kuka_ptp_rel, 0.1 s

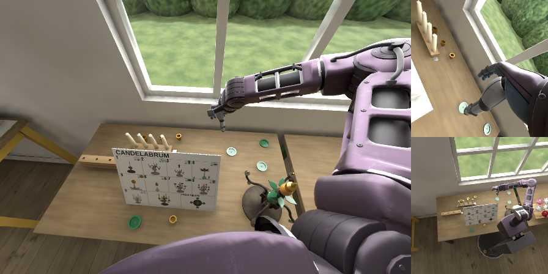R joints 107 46 -124 116 63 -53 70, 484 -136 309, -16 -3 -99, 97 20 -16, 72, tips 12 -3 104, 20 81 105, 5 82 105, -8 34 55, -18 33 50. Torso joints 843. Base. Camera 121 -17 753, 56 -11 -82, -19 -98 0

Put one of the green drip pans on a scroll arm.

PTP_REL {A1 -1.40, A2 0.57, A3 -0.25, A4 -0.26, A5 -2.20, A6 0.03, A7 1.81}
GRIP(72.2)
